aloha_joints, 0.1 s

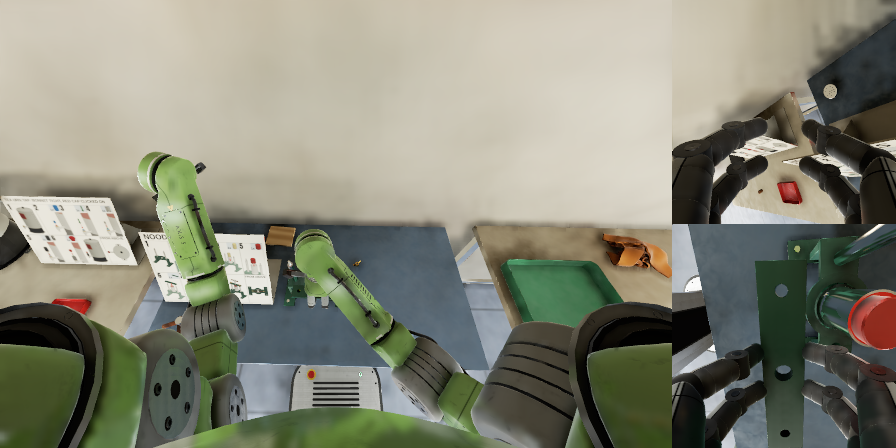R joints -44 -33 76 68 57 -145 105, 329 45 224, 0 0 -100, 100 -6 0, 29, tips 18 -23 146, 18 23 146, -18 22 146, -18 -23 146. L joints 20 -9 64 79 16 -113 64, 551 463 409, 45 55 -71, -38 -60 -71, 28, tips 18 22 147, 18 -22 147, -18 -22 147, -18 22 147. Torso joints 812. Base. Head 0 54. Camera 105 1 889, 58 0 -81, 0 -100 0
[0.346, -0.160, 1.111, 1.377, 0.276, -1.967, 1.111, 0.22, 0.018, 0.022, 0.147, 0.018, -0.022, 0.147, -0.018, -0.022, 0.147, -0.018, 0.022, 0.147, -0.775, -0.582, 1.334, 1.189, 1.003, -2.525, 1.841, 0.23, 0.018, -0.023, 0.146, 0.018, 0.023, 0.146, -0.018, 0.022, 0.146, -0.018, -0.023, 0.146, 0.812, 0.000, 0.000, 0.000, -0.001, 0.950]

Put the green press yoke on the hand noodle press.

[0.345, -0.158, 1.110, 1.376, 0.275, -1.966, 1.112, 0.22, 0.018, 0.022, 0.147, 0.018, -0.022, 0.147, -0.018, -0.022, 0.147, -0.018, 0.022, 0.147, -0.733, -0.429, 1.433, 0.982, 1.087, -2.628, 1.856, 0.12, 0.018, 0.003, 0.134, 0.018, -0.014, 0.127, -0.018, -0.017, 0.125, -0.018, 0.015, 0.126, 0.812, 0.000, 0.000, 0.000, -0.001, 0.950]
